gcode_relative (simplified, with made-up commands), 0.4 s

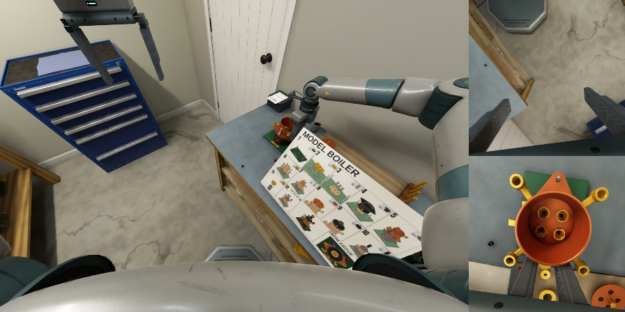R 674 -306 85, -1 0 -100, 59 -81 -1, 26. L 567 277 442, 0 0 -100, -16 99 0, 128. Base. Camera 129 1 661, 59 0 -80, 0 -100 0

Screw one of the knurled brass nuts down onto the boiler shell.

T1 G91 G1 X-17.3 Y-0.6 Z-0.8 A0.0 B0.0 C0.0 S25.4
T2 G91 G1 X0.4 Y-0.5 Z-0.1
M100 (base) 0.4 -0.1 0.0
